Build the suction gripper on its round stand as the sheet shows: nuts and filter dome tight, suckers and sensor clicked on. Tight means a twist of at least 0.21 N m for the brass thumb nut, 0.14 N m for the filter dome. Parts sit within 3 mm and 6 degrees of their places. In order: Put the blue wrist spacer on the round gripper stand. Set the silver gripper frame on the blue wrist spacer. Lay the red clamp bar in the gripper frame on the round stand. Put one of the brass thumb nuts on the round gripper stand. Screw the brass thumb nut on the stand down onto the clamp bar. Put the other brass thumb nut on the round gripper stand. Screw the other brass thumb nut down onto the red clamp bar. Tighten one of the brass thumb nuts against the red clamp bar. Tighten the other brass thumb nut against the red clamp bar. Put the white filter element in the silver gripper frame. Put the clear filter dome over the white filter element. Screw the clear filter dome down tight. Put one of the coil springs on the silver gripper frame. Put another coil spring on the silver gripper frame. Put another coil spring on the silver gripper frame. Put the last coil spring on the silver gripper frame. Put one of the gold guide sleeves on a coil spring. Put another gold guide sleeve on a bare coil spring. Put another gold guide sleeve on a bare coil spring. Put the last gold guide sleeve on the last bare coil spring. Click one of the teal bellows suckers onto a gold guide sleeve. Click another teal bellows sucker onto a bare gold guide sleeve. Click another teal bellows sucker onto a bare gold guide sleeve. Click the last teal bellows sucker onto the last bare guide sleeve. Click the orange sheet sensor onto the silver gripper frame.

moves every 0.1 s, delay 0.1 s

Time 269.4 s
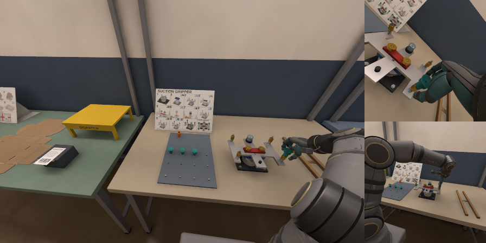C534 R616603345495600505507496600026t513513604i513566605m506537558e557552270

R500488500
R499476501t500499500i500501500
R492467503
R482464506
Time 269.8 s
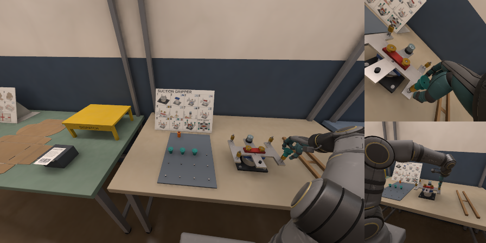C534 R616602345495600505507496600026t513513604i513566605m506537562e557552270

R464471511
R448481516
R436492519499500499500
R431500521
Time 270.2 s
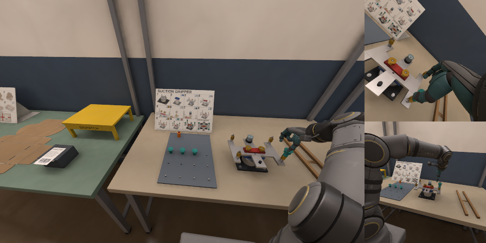C534 R609592347495600505507496600027t513512604i513566605m506537562e553551267

R429505521498500499500
R429509521
R429512521499500499500
R430514521499500499500
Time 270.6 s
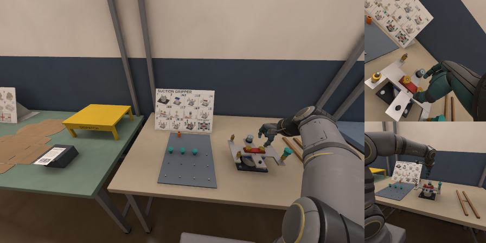C534 R586592354496600503508497600027t513512604i513566605m506537562e546550261

R430516521499500499500
R430517521499499499500
R431519520499499499500
R432521520499499499500
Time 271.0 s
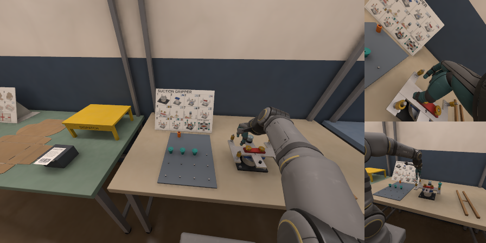C534 R564597360498600502508498600027t513512604i513566605m506537562e543550258

R433524520499500499500
R433526520499500499500
R434528519
R436531519499500499500
